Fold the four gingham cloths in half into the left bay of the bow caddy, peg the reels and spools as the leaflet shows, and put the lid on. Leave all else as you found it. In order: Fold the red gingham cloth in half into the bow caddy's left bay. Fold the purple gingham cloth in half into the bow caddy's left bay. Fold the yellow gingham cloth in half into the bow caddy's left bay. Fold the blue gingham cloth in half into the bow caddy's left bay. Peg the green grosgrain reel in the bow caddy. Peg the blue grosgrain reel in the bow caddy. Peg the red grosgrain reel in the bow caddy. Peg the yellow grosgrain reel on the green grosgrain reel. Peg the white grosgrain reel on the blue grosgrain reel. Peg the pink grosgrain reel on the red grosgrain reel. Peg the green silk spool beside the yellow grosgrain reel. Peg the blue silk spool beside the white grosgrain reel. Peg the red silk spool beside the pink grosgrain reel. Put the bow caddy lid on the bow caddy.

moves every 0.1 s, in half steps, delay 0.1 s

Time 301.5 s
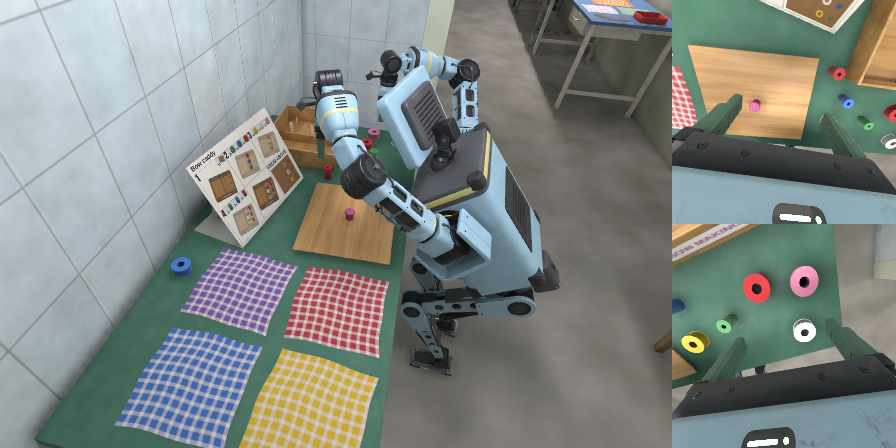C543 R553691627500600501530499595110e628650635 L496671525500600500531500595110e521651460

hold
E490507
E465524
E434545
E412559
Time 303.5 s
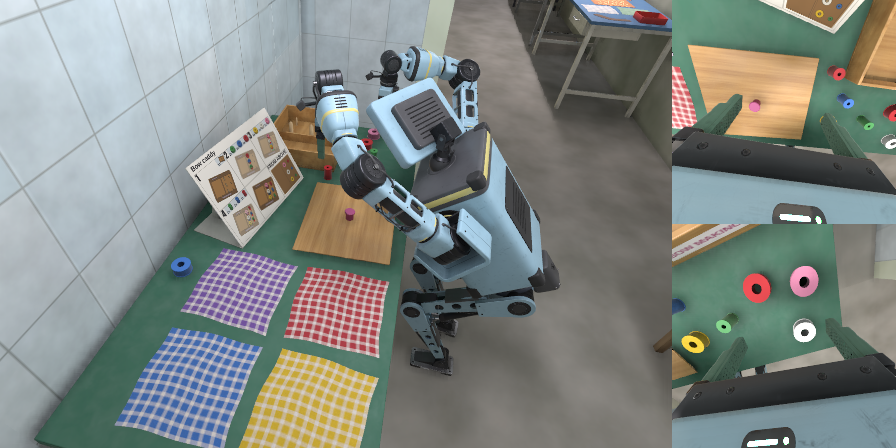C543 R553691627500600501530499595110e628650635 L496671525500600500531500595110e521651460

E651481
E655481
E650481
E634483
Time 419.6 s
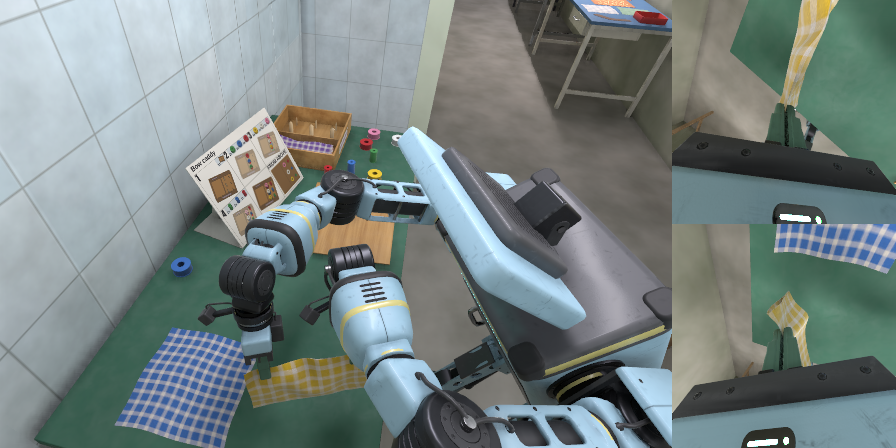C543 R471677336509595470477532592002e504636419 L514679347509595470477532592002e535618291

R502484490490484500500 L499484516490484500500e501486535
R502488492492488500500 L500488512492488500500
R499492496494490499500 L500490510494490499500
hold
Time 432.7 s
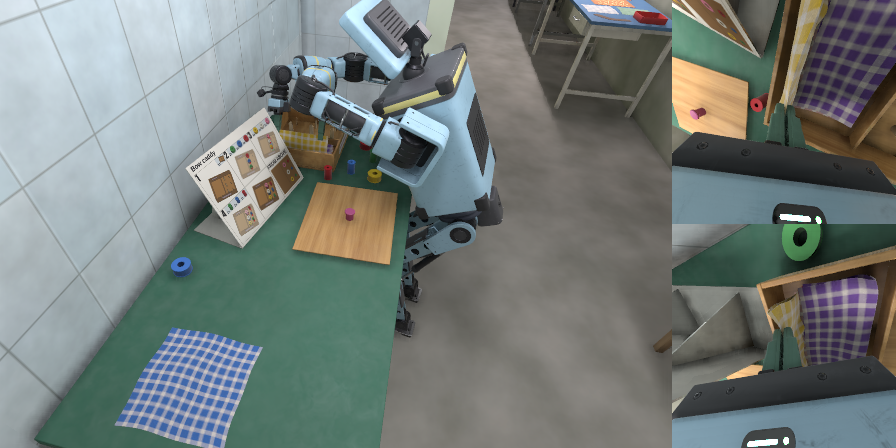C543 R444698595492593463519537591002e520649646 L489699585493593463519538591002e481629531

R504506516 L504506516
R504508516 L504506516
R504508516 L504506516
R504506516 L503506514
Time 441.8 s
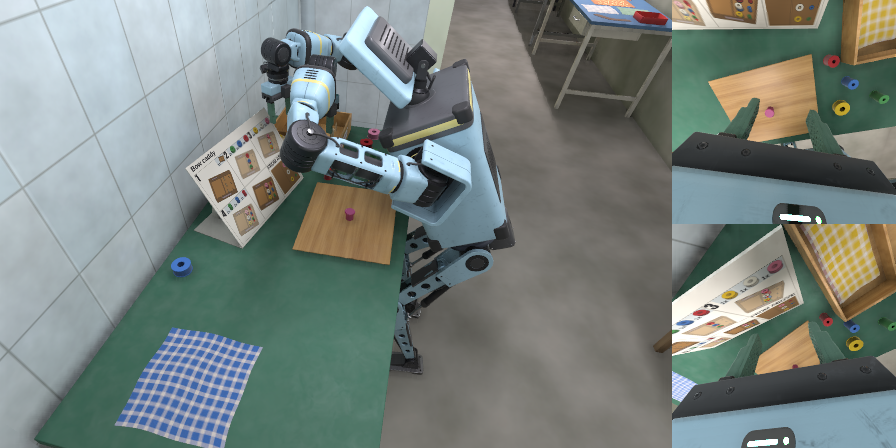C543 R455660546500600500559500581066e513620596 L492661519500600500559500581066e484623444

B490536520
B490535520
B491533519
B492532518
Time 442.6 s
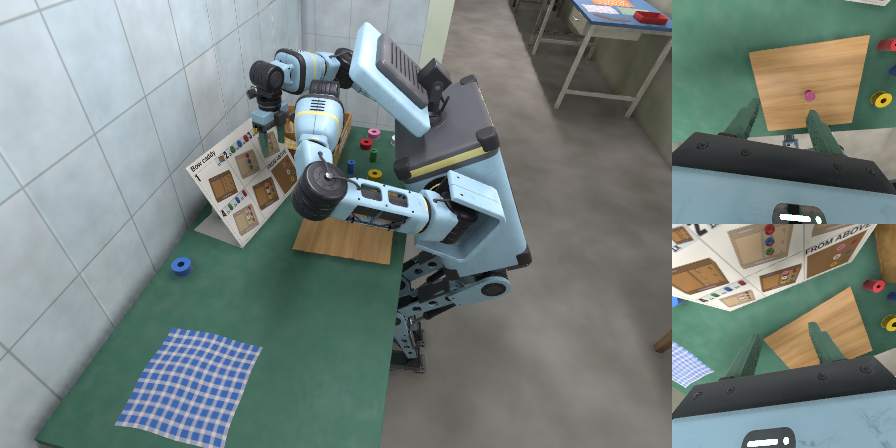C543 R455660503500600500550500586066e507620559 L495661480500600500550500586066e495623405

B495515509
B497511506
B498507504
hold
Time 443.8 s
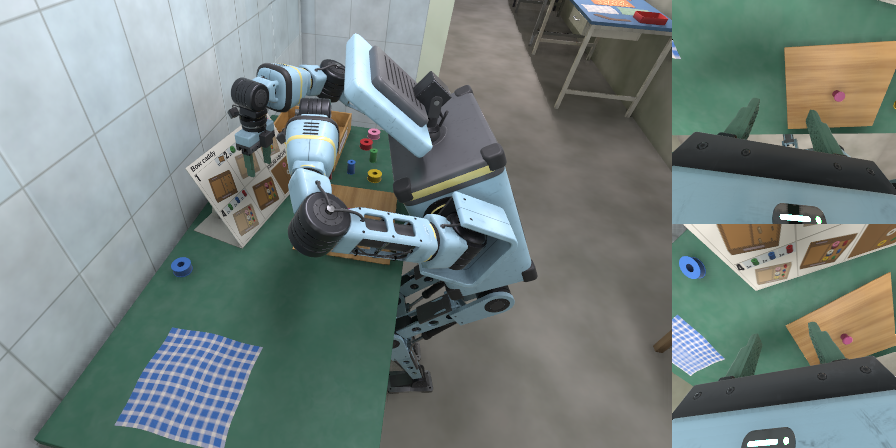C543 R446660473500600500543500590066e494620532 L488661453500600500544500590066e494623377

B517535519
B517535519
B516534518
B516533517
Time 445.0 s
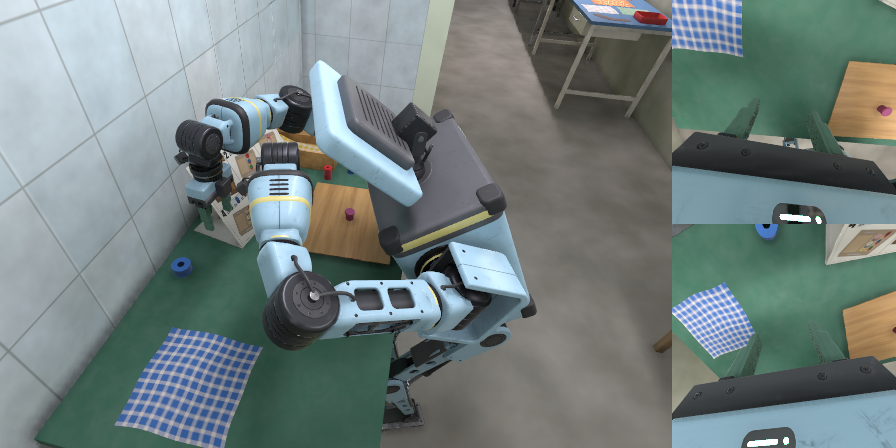C543 R432660425500600500533500594066e473620490 L475661410500600500533500594066e490623336

hold
B501503501
B503504502
B503504502
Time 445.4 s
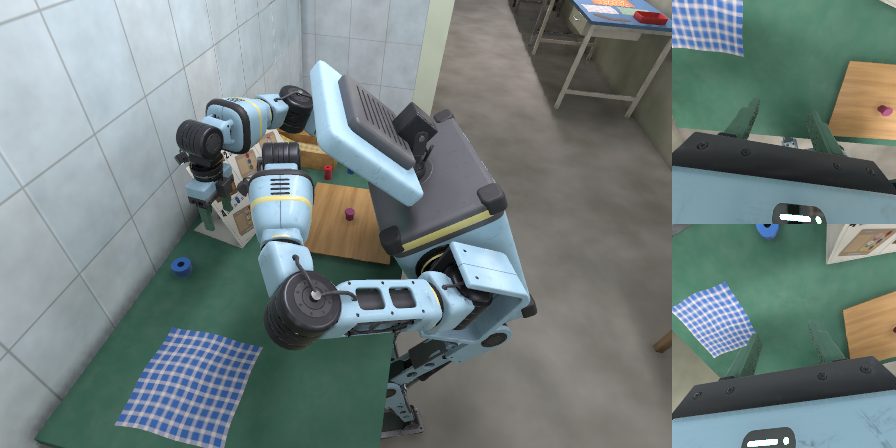C543 R432660424500600500533500595066e472620488 L475661409500600500533500594066e490623334

B503505503
B503506503
B503506503
B503507503
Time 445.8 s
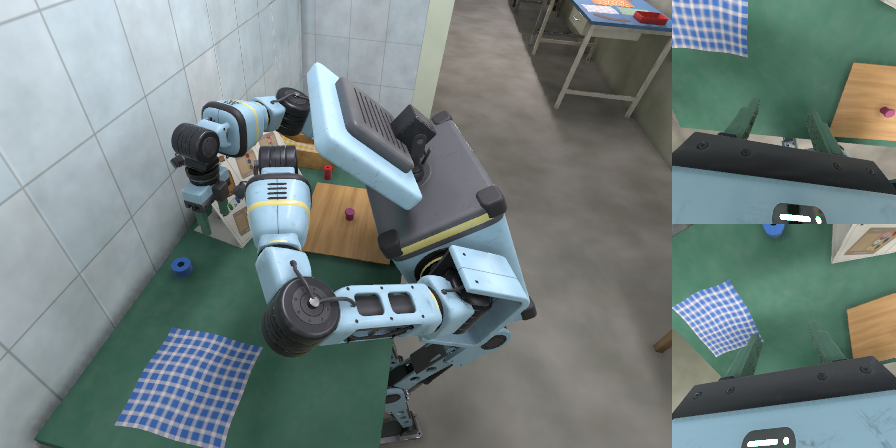C543 R431660420500600500532500595066e471620485 L474661405500600500532500595066e490623331

B503508504
B504508504
B504508505
B504508505
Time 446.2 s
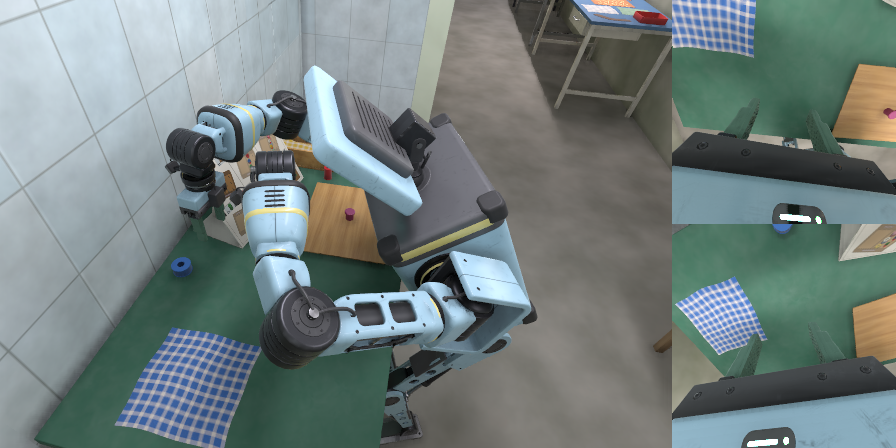C543 R430660415500600500531500595066e469620480 L473661400500600500531500595066e490623326

B505509505
B505509505
B505510505
B504510505
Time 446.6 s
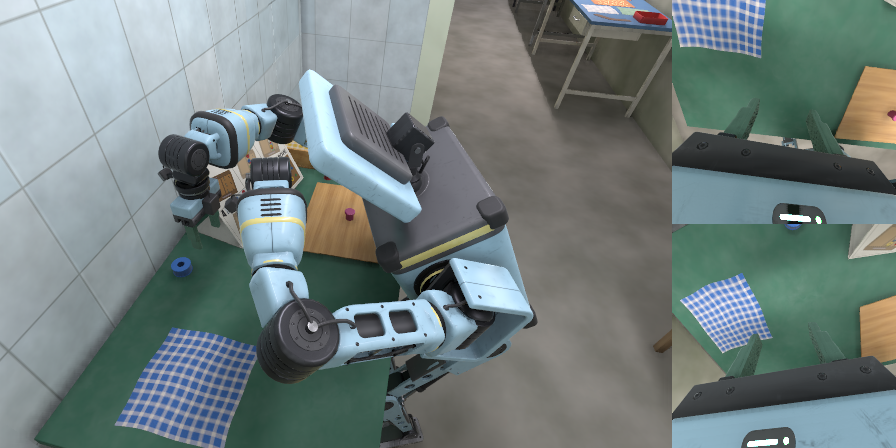C543 R428660408500600500529500596066e466620474 L472661395500600500529500596066e490623321

B504510505
B505509505
B505509505
B505509505
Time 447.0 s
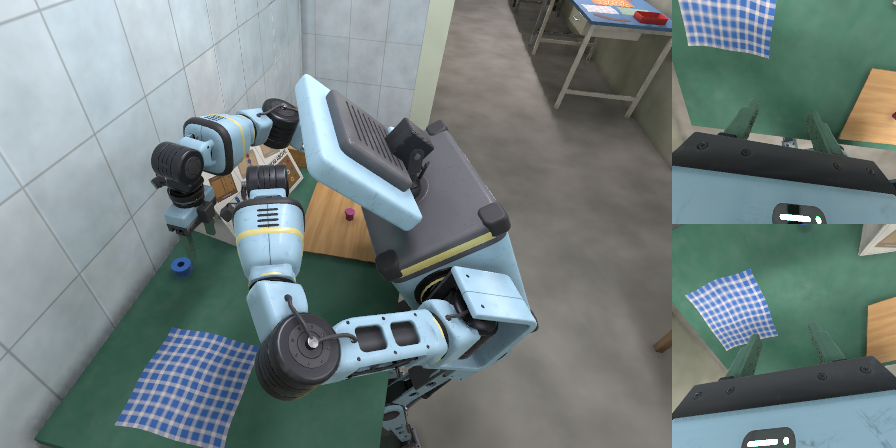C543 R427660402500600500528500596066e464620468 L471661389500600500528500596066e490623315

B504509504
B504509504
B504508504
B504507504
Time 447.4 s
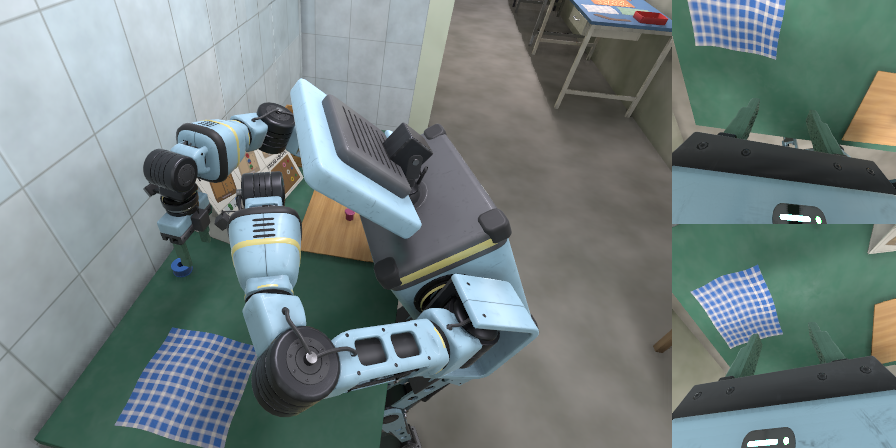C543 R426660396500600500526500596066e462620462 L470661383500600500527500596066e490623310

B504507504
B503507504
B503506503
B503505503
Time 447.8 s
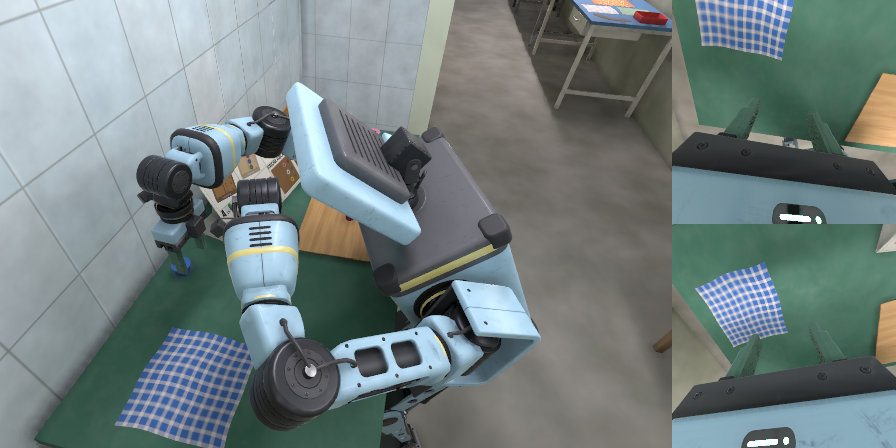C543 R425660391500600500525500597066e461620458 L470661379500600500526500597066e490623306

B502504502
B502504502
B501503502
B501502501
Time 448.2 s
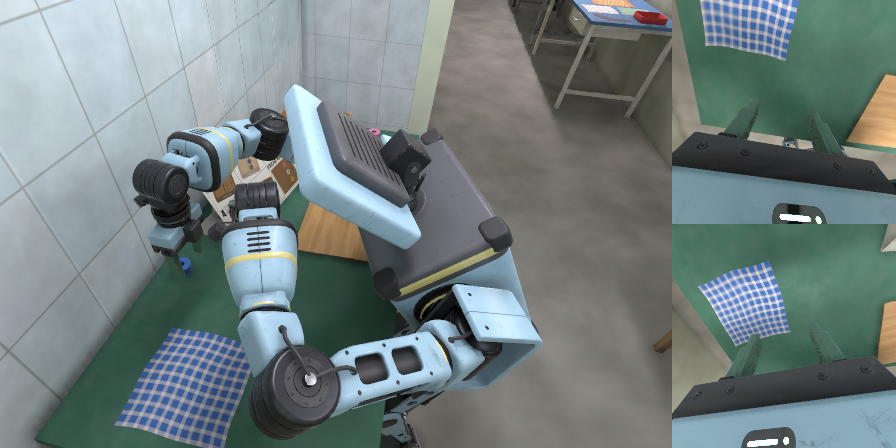C543 R425660388500600500525500597066e460620456 L469661377500600500525500597066e490623304

hold
hold
hold
hold
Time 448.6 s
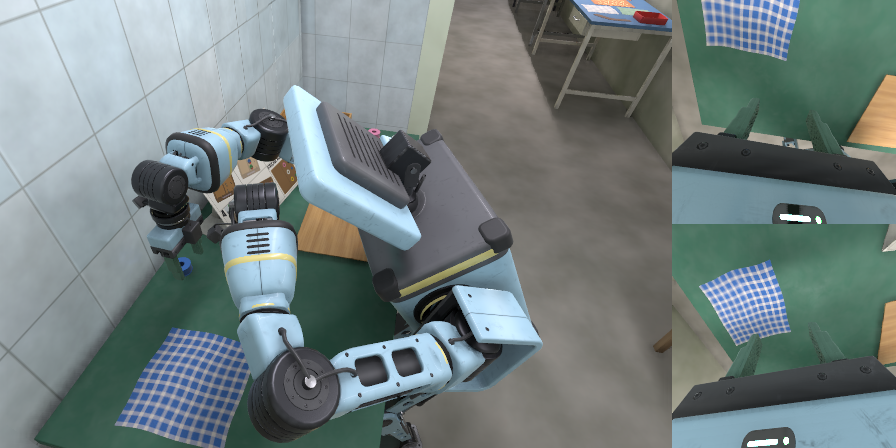C543 R425660388500600500525500597066e460620455 L469661376500600500525500597066e490623304

hold
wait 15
R498504500500506500500 L495504493500506500500
R498508502500512500500 L489508484500512500500
R496514501500518500500 L483514472500518500500
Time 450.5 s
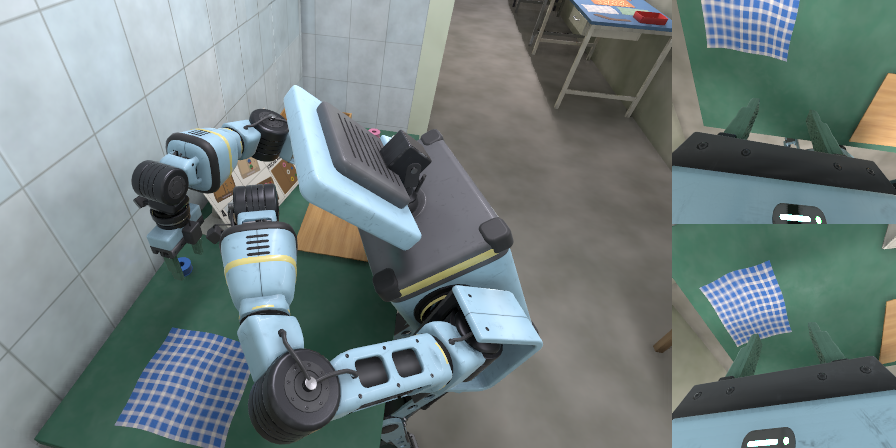C543 R424661388500600500529500596066e459620456 L468662375500600500529500596066e490624302

R493518503500524500500 L480518466500524500500
R493520503500528500500 L476520463500528500500e511510476
R495520503500530500500 L475520461498530500500e518498471
R496522501502530500500 L473520458500530500500e515506472
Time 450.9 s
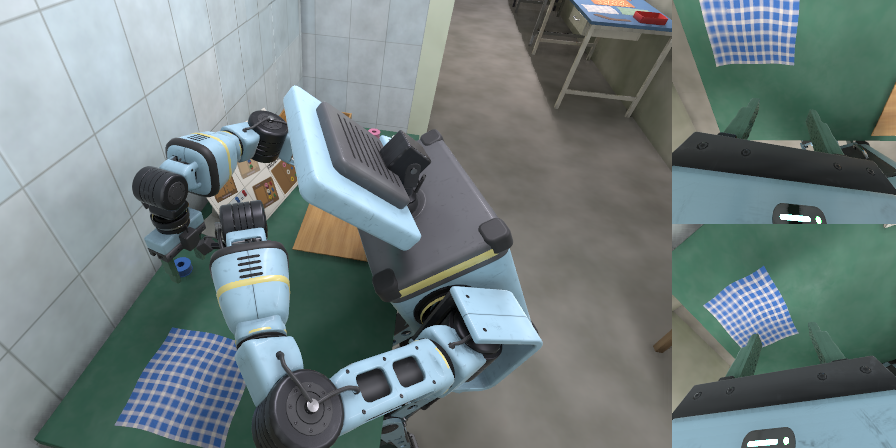C543 R423665389500600500548500588066e459621457 L463666367500600500548500588066e493627297

R496524499500530500500 L471524460500530500500
R498526500500530498500 L469528460498528500500
R498524500500530498500 L468524463498530500500
R498526498500530500500 L468526463500530500500
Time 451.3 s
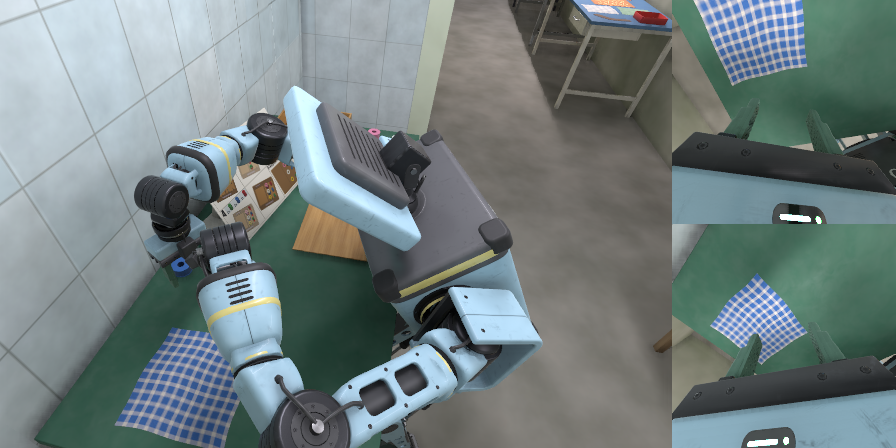C543 R422670389500600500567500574066e458624457 L456671358501600500567500574066e494632292

R500526498500530500500e500500502 L466528463500530500500
R503528496500530500500e498502500 L466528465500530500500
R503528494500530500500 L464528467500530502500
R503530494500530500500 L463530469500530502500
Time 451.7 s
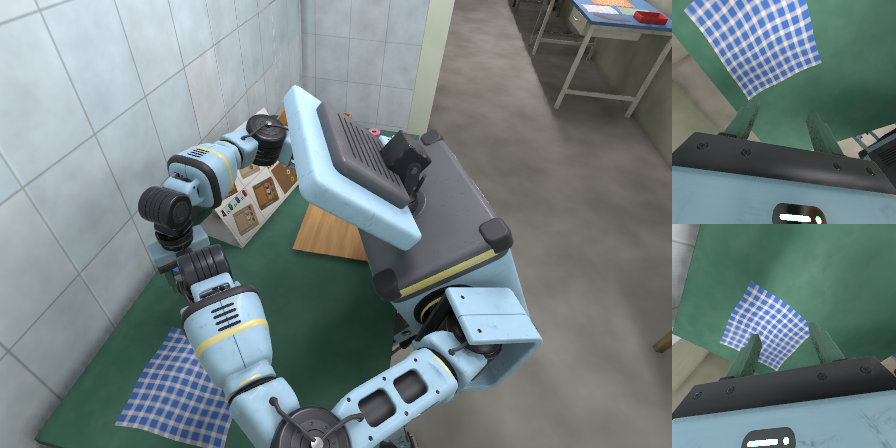C543 R423676388500600500582500557066e458625457 L449678350500600500582500557066e495637289

R503530494500530500500 L463530469500530500500
R505534493500530500500 L463532469500530500500
R506534491500530500500 L463534471498530500500
R506536489500530498500 L462536473498530500500
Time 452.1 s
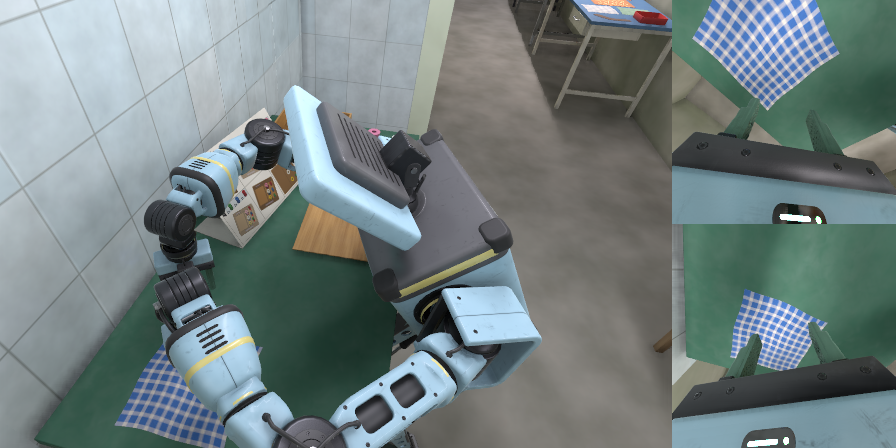C543 R424683386500600500593500537066e457627456 L440685344500600500593500537066e494642289

R507538487500530498500 L460538474500530500500
R507540487502530500500e500506488 L460540474500530500500
R507540487500530500500 L460542476500530500500
R507542485500528500500 L461544478500530502500
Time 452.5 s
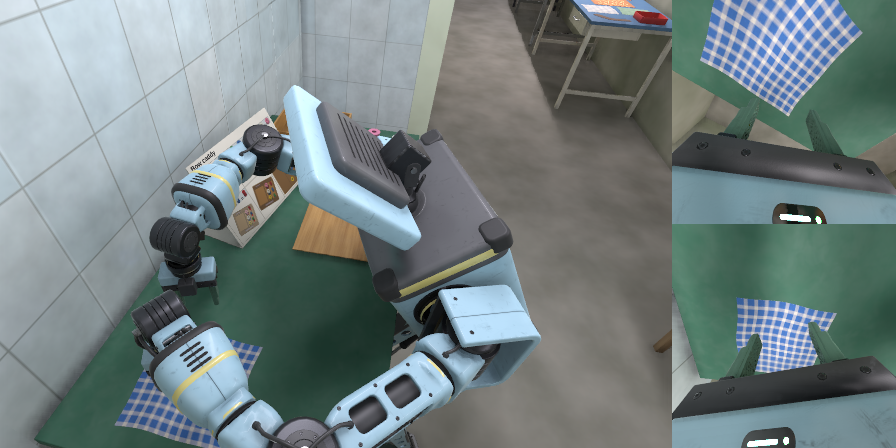C543 R425692383500600500599500514066e456630454 L431693338501600500599499514066e492646291

R507550483500528500500 L461550480500530502500e492518511
R508556479500530500500 L459554480500530500500
R508556481500530500500 L461554482500530500500
R505550485500524500500 L468550486500524500500
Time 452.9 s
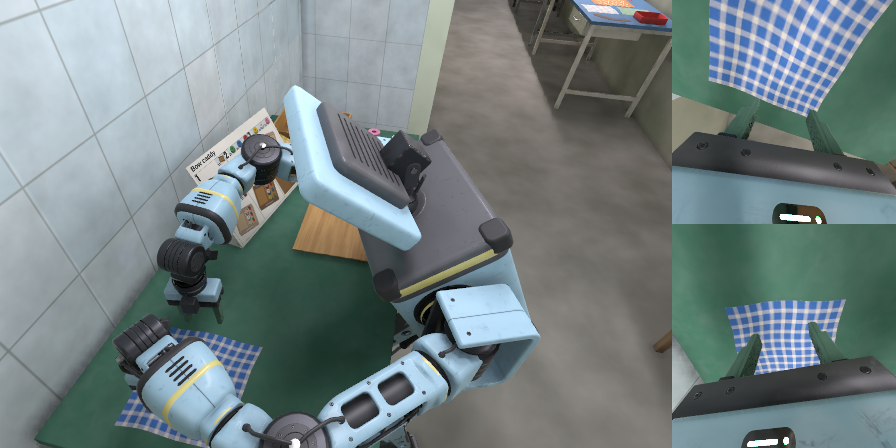C543 R427704379500600500600500491066e456636450 L423705334501600500600499491066e490651294

R505544487500520500500e504500476 L476544489500518502500e496512509
R506542491500516500500e512474468 L483544491500514502500e494526511
R501544494e509486475 L489546494500508500500
R498550498e501510482 L494552499
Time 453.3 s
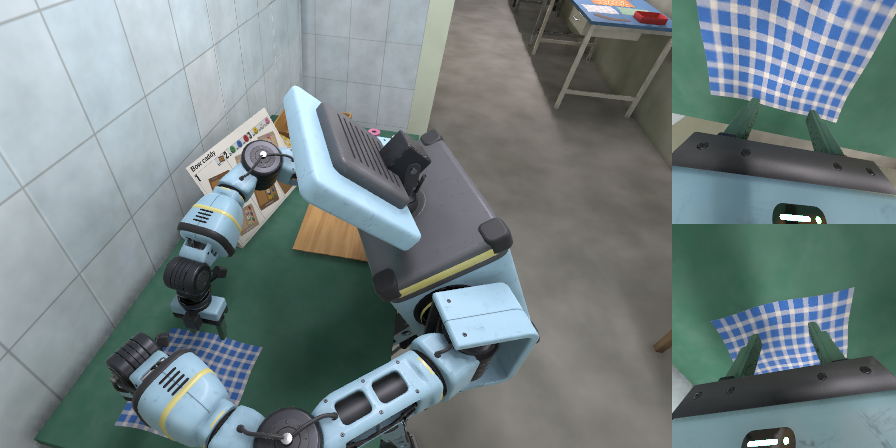C543 R427713377500600500598500480066e457634444 L419715332500600500598500481066e488657297

R500558500 L498556500
R500548500 L500548500
R502534500 L502534500
R500520500 L500518500
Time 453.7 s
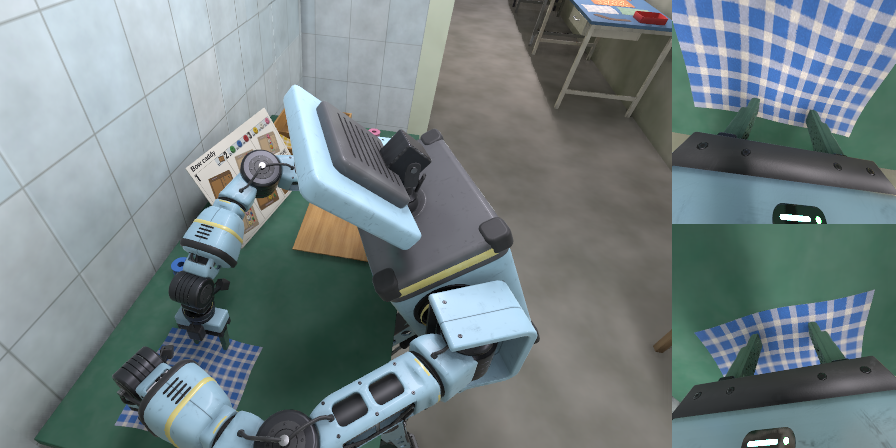C543 R427724377500600500598500481066e456640442 L418725332500600500598500480066e488662298

R500514500 L500512500
R500512500 L500510500
R500508500 L500506500
R500508500 L500504500
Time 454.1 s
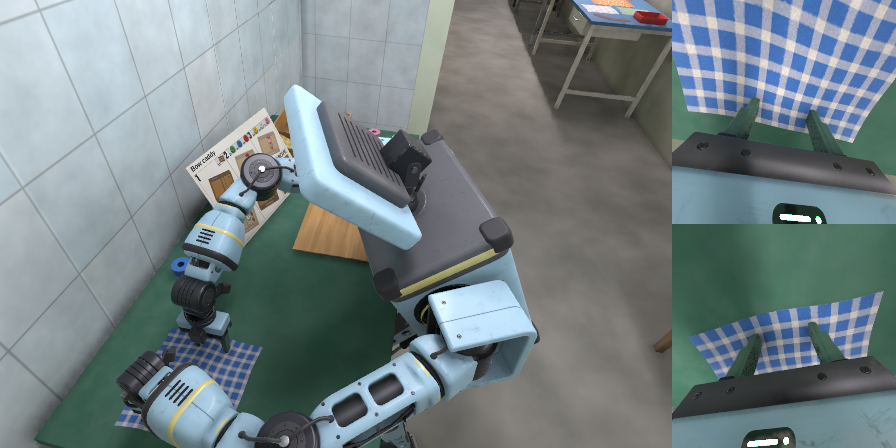C543 R427726377499600500598501481066e456641442 L419727332500600500598500481066e488663299

hold
hold
R500508500500500498495 L500506500500500500494
R500508500500500498490
R502508500498500498496 L498508500500500500495
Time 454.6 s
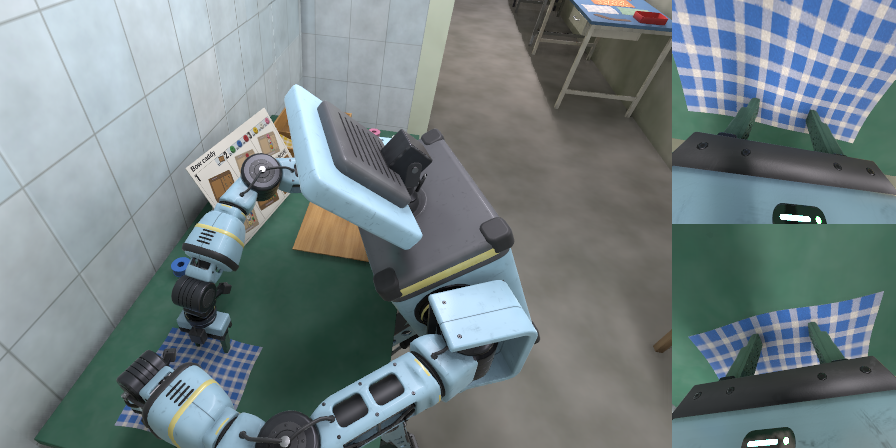C543 R427726377499600500598501480057e456641441 L419727332500600500598500481060e488663298

R504508501498500498503
hold
hold
R502508500500500498494 L498508500500500500497
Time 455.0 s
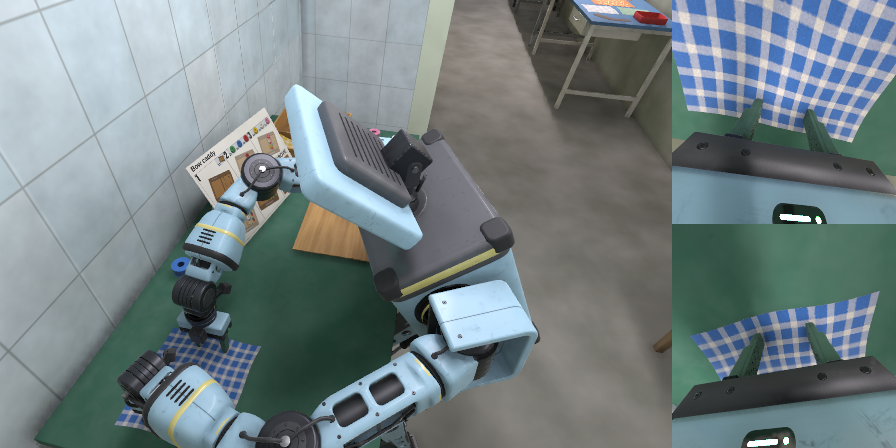C543 R427726377499600500598501480060e456641442 L419727332500600500598500481058e488663299

hold
hold
hold
R502508500500500498497 L500508500500500500495
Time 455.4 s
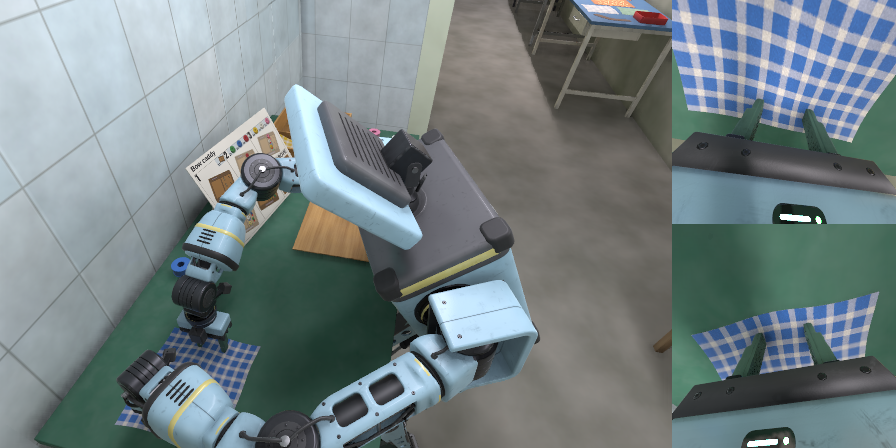C543 R427726377499600500598501480054e456641442 L418727332500600500598500481055e488663299

hold
hold
R502508500500500498495 L500508500500500500496
hold
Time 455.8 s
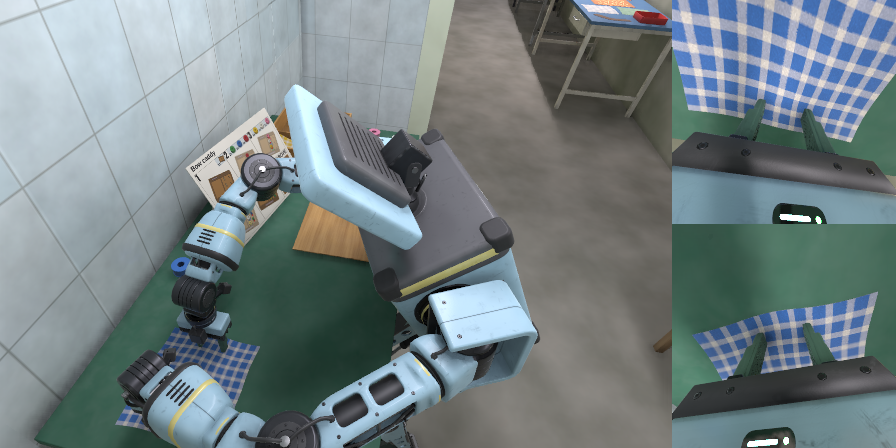C543 R427726377499600500598501480048e456641442 L418727332500600500598500481048e488663299

hold
R502508500498498498497 L498508500500500498496
hold
R502508500500500498500 L500508500500500500500
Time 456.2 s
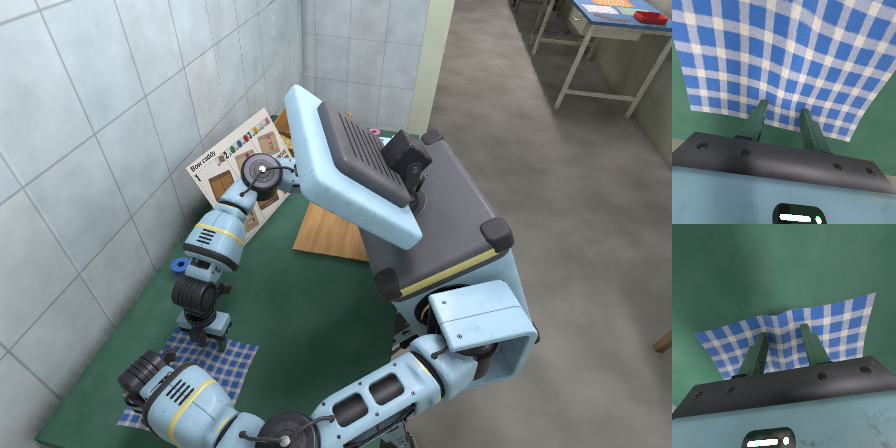C543 R427726377499600500598501481045e456641442 L418727332500600500598500481043e488663299

R502508500500500498495 L500508500500500500497
hold
hold
hold
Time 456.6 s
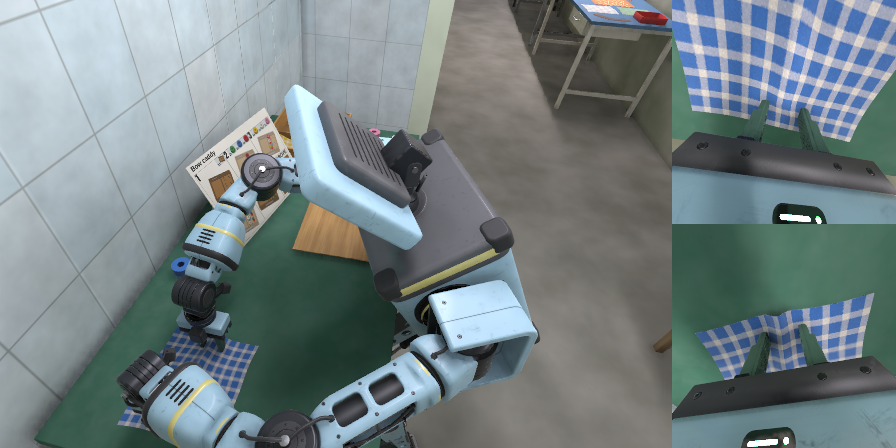C543 R427726377499600500598501481041e456641442 L418727332500600500598500481041e488663299

R502508500500500498497 L500508498500500500496
hold
hold
hold
R502508500500500498495 L500508500500500498496
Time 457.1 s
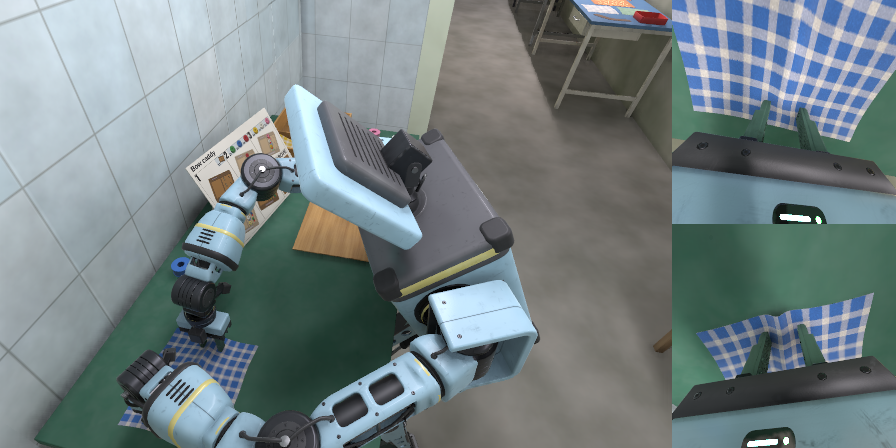C543 R427726377499600500598501481038e456641442 L418727332500600500598500481037e488663299

hold
L502508498500500500500
hold
hold
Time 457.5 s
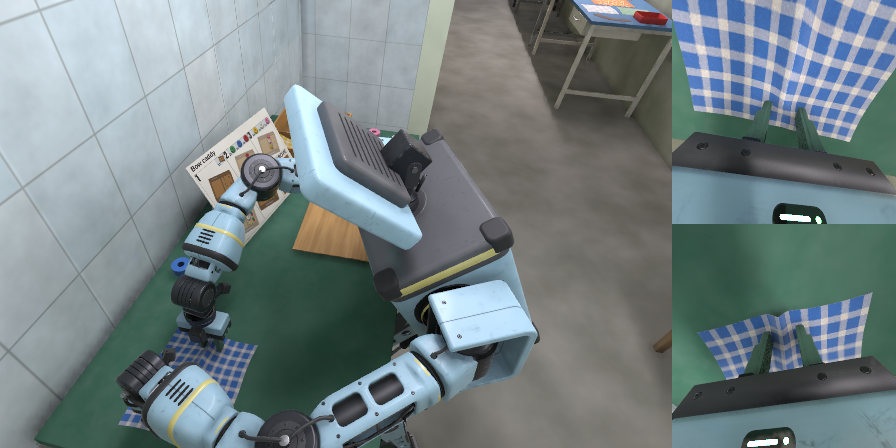C543 R427726377499600500598501480034e456641442 L418727332499600500598501481033e488663299

R504508501500500498497 L500508500500500498497
hold
hold
R504508501500500498495 L500508498500500500496
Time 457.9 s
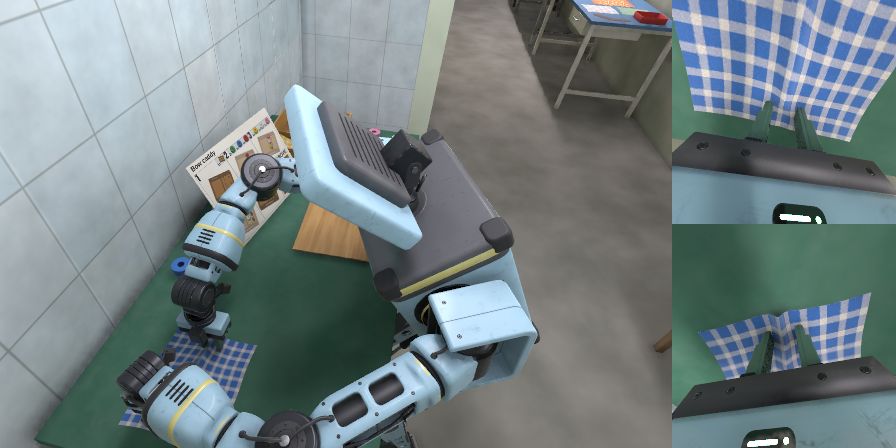C543 R427726377499600500598501480031e456641442 L418727332500600500598500481030e488663299

hold
hold
R502508500500500498497 L500508498498500498495
hold
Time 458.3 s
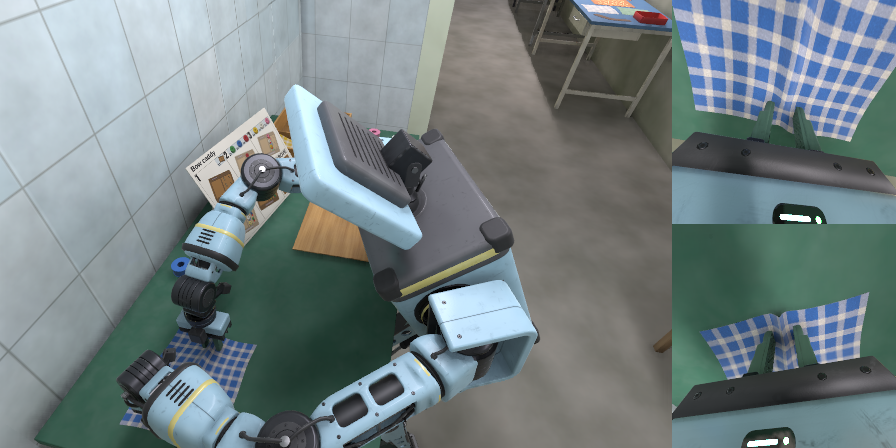C543 R427726377499600500598501480024e456641442 L418727332500600500598500481023e488663299

L502508500500500500500
R502508500500500498495 L502508498500500500497
hold
hold
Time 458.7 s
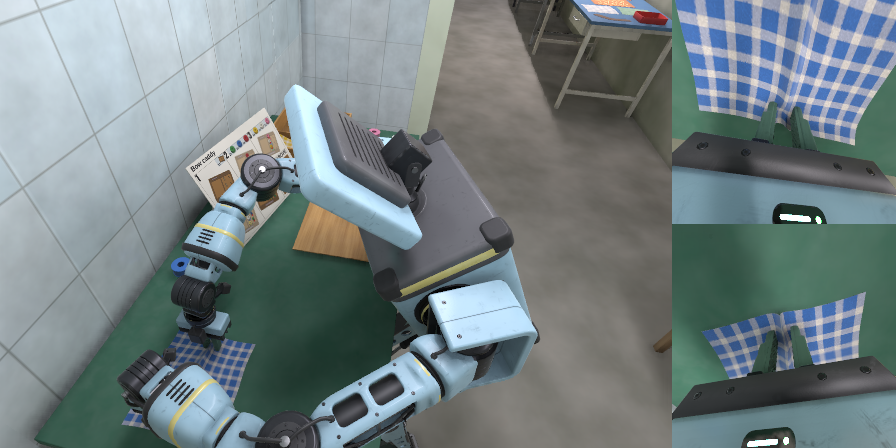C543 R427726377499600500598501480020e456641442 L418727332499600500598501481020e488663299

R504508501500498498497 L500508500500500498495
R504508501500498498497
hold
R502508500500500498495 L502508498500500500497
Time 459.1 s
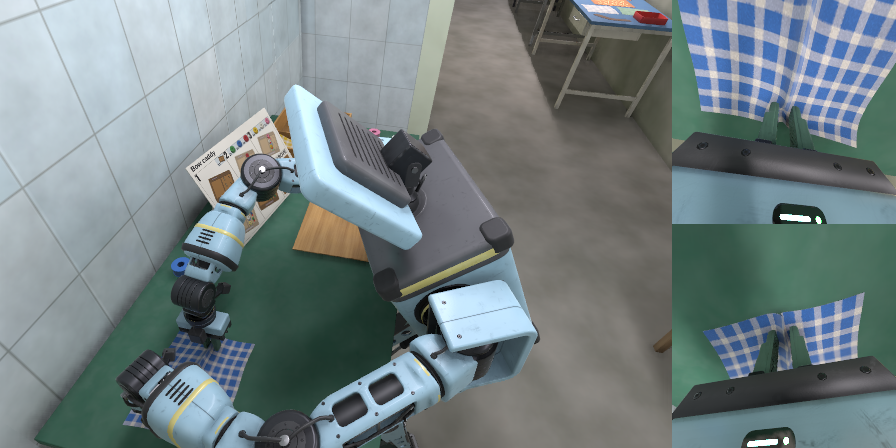C543 R427726377499600500598501481017e456641442 L418727332500600500598500481016e488663299

L502508498500500500497
hold
R504508501500500498497 L500508498500500498496
hold
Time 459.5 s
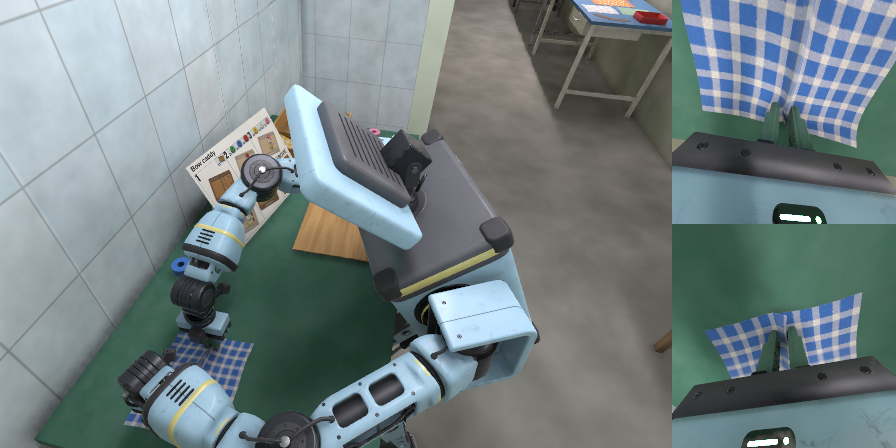C543 R427726377499600500598501481010e456641442 L418727332499600500598501481010e488663299

hold
R502508500498500498497 L500508500498500500497
hold
R502508500500500498504 L500508500500500498504
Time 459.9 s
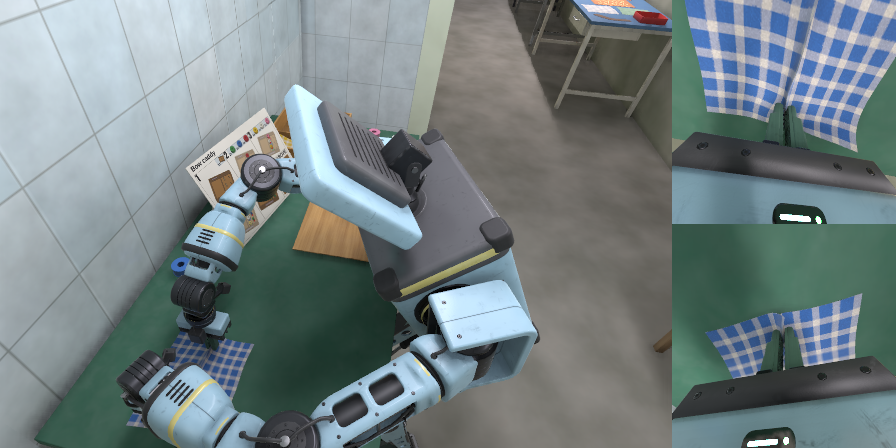C543 R427726377500600500598500480005e456642442 L418727332499600500598500481004e488663299

R502508500500500500497 L500508498500500498497
L500508498500500500497
R502508500500500498497
R502508500500500498505 L500508498500500500505
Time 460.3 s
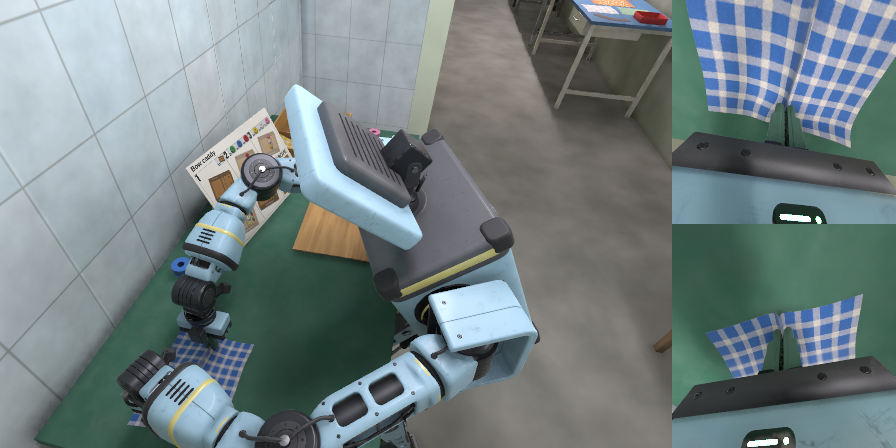C543 R427726377499600500598501480002e456641442 L418727332499600500598500481002e488663299

hold
R502508500500498498495 L500508500500500498495
hold
hold
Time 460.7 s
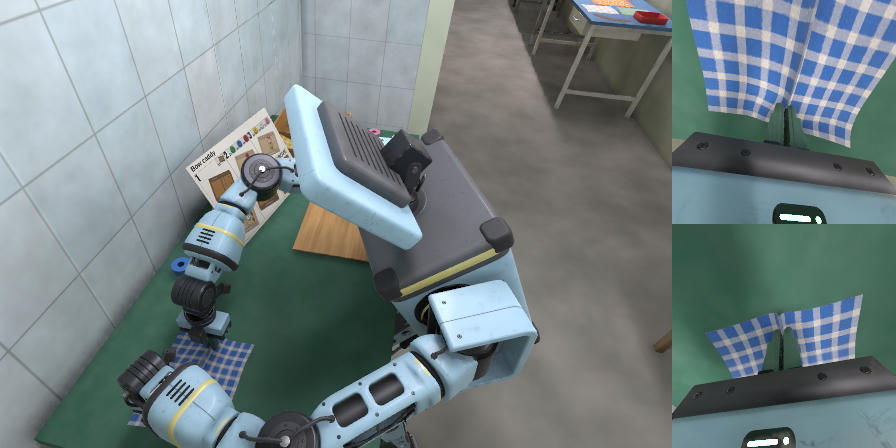C543 R427726377500600500598500481002e456642442 L418727332500600500598500481002e488663299

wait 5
R502500500 L500500498
R502494500 L500494498
R500482500 L500482500
R500472500e502480500 L502472500
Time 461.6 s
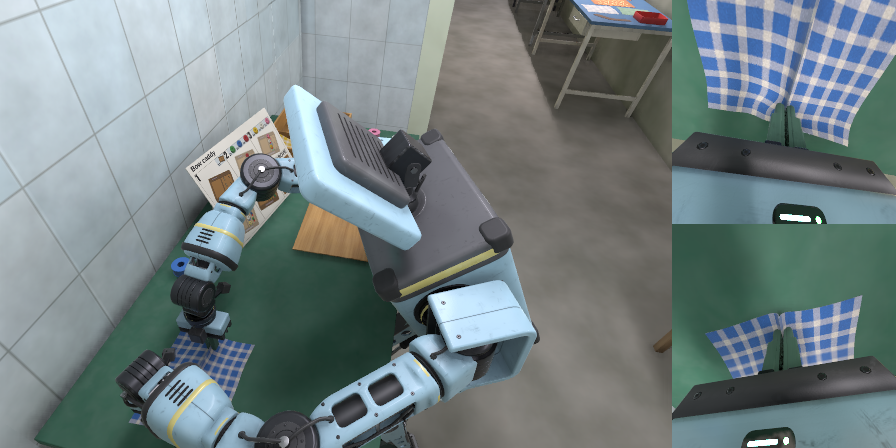C543 R427725377500600500598500481002e456641442 L418726332500600500598500481002e488663299

R500468500e504474501 L500468500
R500468500 L500468500
R500462500 L500462500
R500460500 L502460500
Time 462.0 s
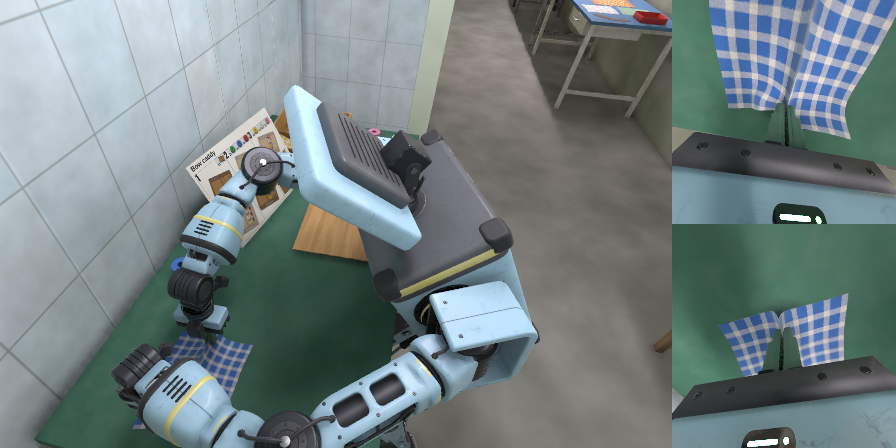C543 R427718377500600500598500481002e457635443 L418719332500600500598500481002e488659298

R500450500 L500450500e501470496
R500446500 L500446500
R500444500 L500446500
R498446500 L500446500
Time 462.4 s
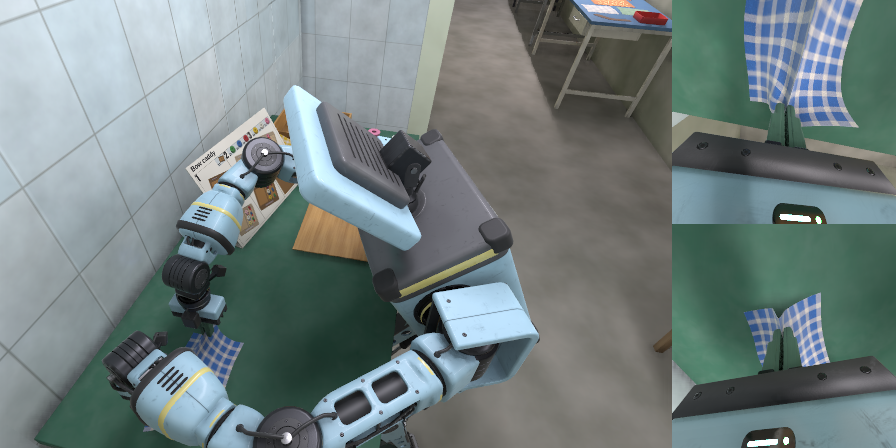C543 R427707377500600500598500481002e458630445 L418708332500600500598500481002e488653297

R498446500e510468502 L502446502
R498446500 L504448503
R497458504500492500500 L511460504500492500500
R492472509500482500500 L517470507500482500500
